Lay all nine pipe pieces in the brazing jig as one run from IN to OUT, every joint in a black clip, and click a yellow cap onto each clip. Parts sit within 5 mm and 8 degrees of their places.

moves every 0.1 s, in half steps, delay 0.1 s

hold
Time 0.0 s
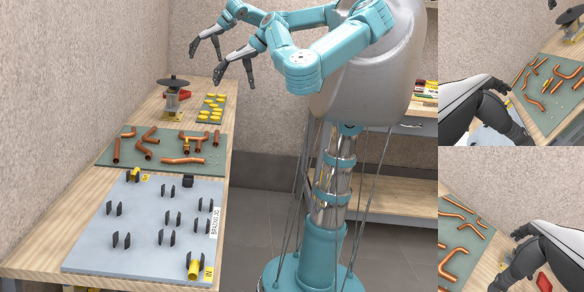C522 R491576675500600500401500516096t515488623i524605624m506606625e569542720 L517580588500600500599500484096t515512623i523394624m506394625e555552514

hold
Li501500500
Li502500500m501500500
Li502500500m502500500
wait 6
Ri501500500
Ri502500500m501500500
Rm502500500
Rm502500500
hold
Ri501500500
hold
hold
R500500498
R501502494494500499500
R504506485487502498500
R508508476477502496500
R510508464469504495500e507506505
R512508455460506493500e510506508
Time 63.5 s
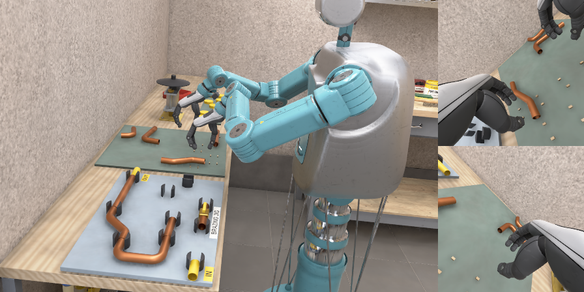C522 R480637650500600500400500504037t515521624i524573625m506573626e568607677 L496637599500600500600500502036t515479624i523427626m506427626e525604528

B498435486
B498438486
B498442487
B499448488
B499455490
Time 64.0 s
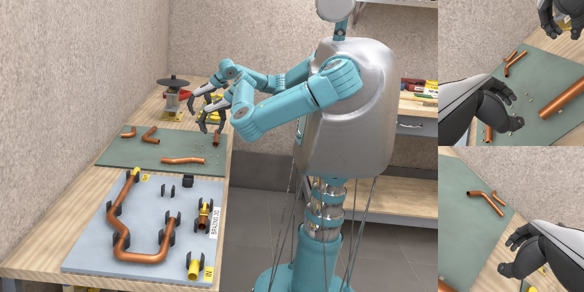C522 R489637686500600500400500509037t515521624i524573625m506573626e578607706 L504637635500600500600500497036t515479624i523427626m506427626e529604558

B499462491
B499469493
B500477495
R500500498 B500485497
hold
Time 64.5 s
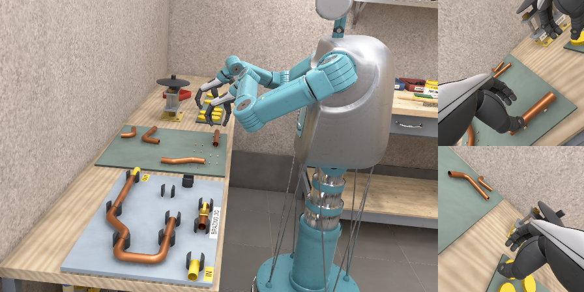C522 R496637707500600500401500512037t515521624i524573625m506573626e587607728 L509637656500600500600500495036t515479624i523427626m506427626e533604582

hold
hold
hold
hold
hold
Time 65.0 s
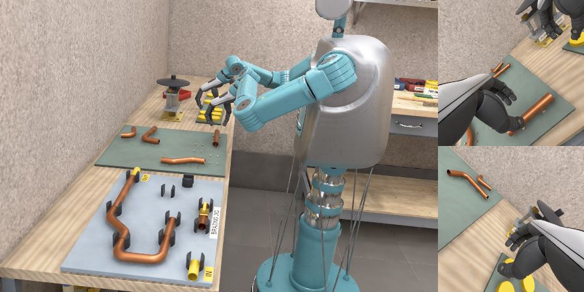C522 R496637707500600500401500512037t515521624i524573625m506573626e587607728 L509637655500600500600500495036t515479624i523427626m506427626e533604582

hold
L499522502
L499544504
L499556504500498500500
L499556502t500497500i500504500m500504500
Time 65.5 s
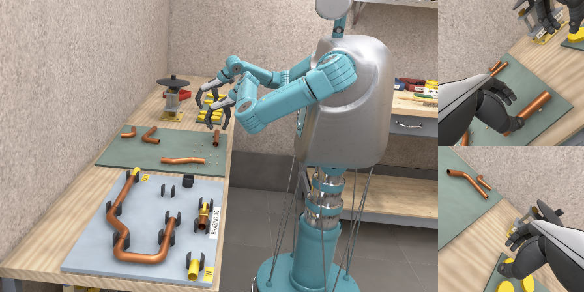C522 R496637707500600500401500512037t515521624i524573625m506573626e587607728 L509645656500600500600500495036t515479624i523427626m506427626e535607582

L498550500t500494500i500506500m500506500
L500538500i500506500m500506500
L500522500t500495500i500506500m500506500
Lt500496500i500506500m500506500
Lt500496500i500506499m500506499
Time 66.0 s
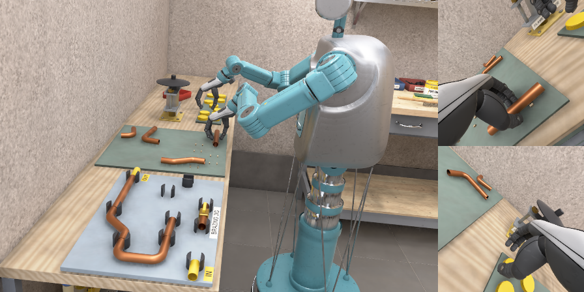C522 R496637707500600500401500512037t515521624i524573625m506573626e587607728 L508653656500600500600500496021t515472624i524436626m506436626e537609582

Lt500496500i500507499m500506499
Lt500496499i500503499m500503499
Lt501488496i499506498m500506497
Lt502479493i498510497m499509496
Lt502478492i498511496m499510495
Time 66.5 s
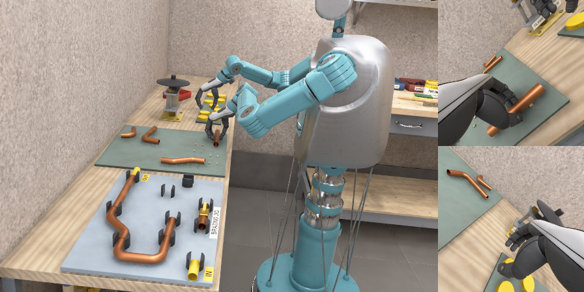C522 R496637707500600500401500512037t515521624i524573625m506573626e587607728 L508653656500600500600500496017t515470624i524439625m507438625e537609582

Lt502478492i498512496m499511495
R498500490 L500486500
R493502471 L500464500t502479493
R487502458 L497442497e481478498
R487502454 L496424493500504500500e474470496
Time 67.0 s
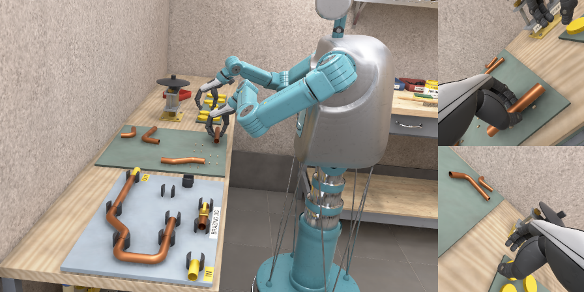C522 R495637702500600500401500512037t515521624i524573625m506573626e584608725 L508646656500600500600500495016t515470624i524439625m506439625e535607582

R491502463 L486430479500512500500e471474474
L470458454500522500500e469484440
R499500496 L461486442500526500500
L464500445500524500500
L477504465500518500500
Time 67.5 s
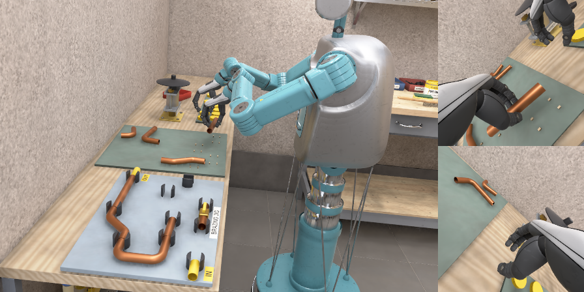C522 R494637697500600500401500512037t515521624i524573625m506573626e582609723 L501637645500600500598500478016t515470624i524439625m506439625e529603567

L490502484
hold
hold
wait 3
R500500498
hold
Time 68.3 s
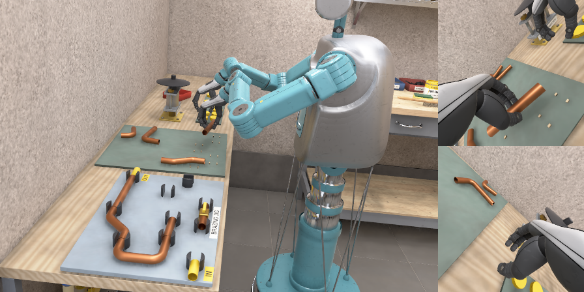C522 R494637697500600500401500512037t515521624i524573625m506573626e582609723 L500637643500600500597500475016t515470624i524439625m506439625e528603564

hold
hold
B502501504
B508504517
R498500499500500498500 B516508535
R495502497 L495502497 B524511551
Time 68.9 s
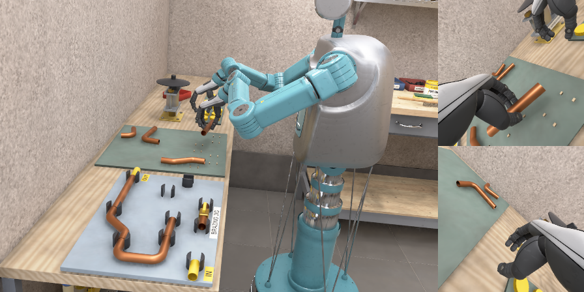C522 R486637690500600500400500507037t515521624i524573625m506573626e573609720 L496637636499600500598501480016t515470624i524439625m506439625e527603559

B528513560
B529514563
B528514559
B524511550
B516508535
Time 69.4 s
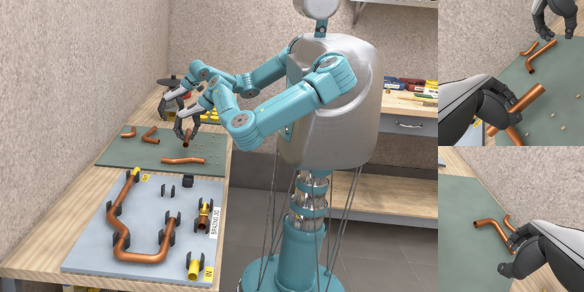C522 R456637653501600500401501484037t515521624i524573625m506573626e534609702 L477637603500600501600500502016t515470624i524439625m506439625e526603535

B507504517
hold
hold
hold
hold
